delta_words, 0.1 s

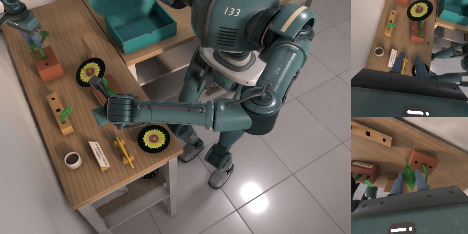R -521 735 840, 0 100 6, -90 -3 44, 29. L -188 688 502, -33 76 56, 86 0 51, 30. Base. Camera 1755, 0 82 57, 100 0 0

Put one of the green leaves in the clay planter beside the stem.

R left 14 up 17 away 29 tipaway 1 ccw 10 close 1 L right 0 tipaway 0 B500500500
